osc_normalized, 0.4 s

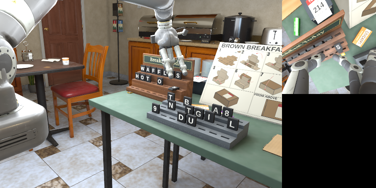R 777 8 160, 25 4 -97, -56 -81 -18, 22, tips 0 -24 176, 30 123 159, 0 22 178, -30 123 159. Base. Camera -73 -571 340, 72 63 -29, 66 -75 1

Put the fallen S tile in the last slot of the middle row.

[0.013, -0.102, 0.032, -0.154, 0.006, 0.386, 0.70, 0.000, 0.000, 0.000, 0.000, 0.000, 0.000, 0.000, 0.000, 0.000, 0.000, 0.000, 0.000, 0.000, 0.000, 0.000]
